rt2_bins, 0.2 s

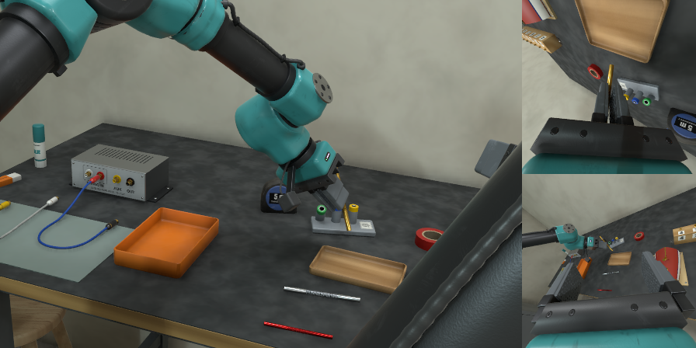R 541 -290 1104, 82 55 -18, 46 -81 -37, 94. L 782 7 912, 41 -55 -73, 21 84 -51, 7. Camera -166 -311 1343, 83 41 -37, 46 -89 7

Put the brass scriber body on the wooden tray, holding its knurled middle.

0 128 128 128 128 128 128 0 122 119 127 109 160 160 255
